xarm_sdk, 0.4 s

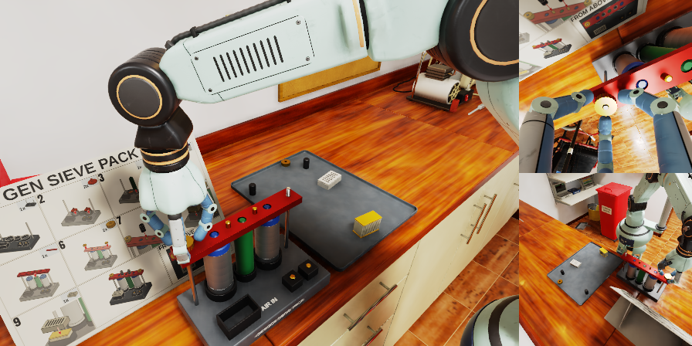R 456 386 198, 1 0 -100, -87 -49 0, 37, tips 0 -26 146, 23 13 146, -23 13 146. Base. Camera 98 545 570, 62 -56 -55, -68 -73 -2
arm.set_servo_cartesian([455.6, 385.9, 197.8, -179.8, -0.4, -60.7])
arm.set_gripper_position(220)
arm.move_thumb(0.0, -26.3, 146.4)
arm.move_index(22.7, 13.4, 146.5)
arm.move_middle(-23.2, 13.0, 146.5)
base.move(0.0, 0.0, 0.0)

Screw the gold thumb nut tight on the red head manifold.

arm.set_servo_cartesian([455.9, 385.9, 197.5, -179.9, -0.2, -61.3])
arm.set_gripper_position(168)
arm.move_thumb(0.0, -21.3, 146.4)
arm.move_index(18.7, 10.4, 146.5)
arm.move_middle(-19.2, 11.0, 146.4)
base.move(-0.2, -0.1, 0.0)
